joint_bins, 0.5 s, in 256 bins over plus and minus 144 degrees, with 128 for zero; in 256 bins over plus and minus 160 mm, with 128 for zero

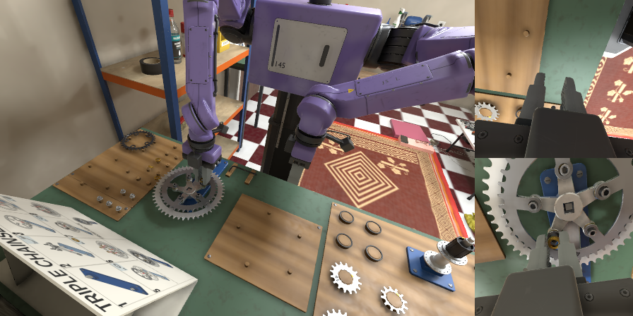R joints 130 -5 14 106 -11 -29 37, 462 -156 70, 0 0 -100, 1 -100 0, 16. L joints 113 35 54 125 -66 -71 13, 373 87 127, 0 0 -100, -100 -1 0, 24. Torso joints 818. Base. Camera 840 99 546, -70 -28 -65, -43 90 8

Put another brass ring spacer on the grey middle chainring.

127 128 128 127 128 128 128 69 128 128 128 128 128 128 128 65 128 128 128 128
